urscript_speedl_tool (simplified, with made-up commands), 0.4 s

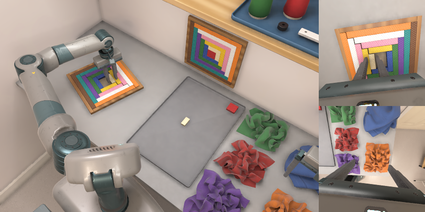R 451 890 330, 0 100 0, 72 0 -70, 128. L -252 1142 1001, 0 100 0, -83 0 -55, 31. Camera 1172, -1 81 59, 100 1 0

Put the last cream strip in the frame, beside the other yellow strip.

right: speedl(in_tool([0.000, 0.000, 0.000, 0.00, 0.00, 0.00]), a=5)
right: rq_move(0)
left: speedl(in_tool([0.004, -0.002, -0.047, 0.00, 0.00, -0.02]), a=5)
left: rq_move(194)
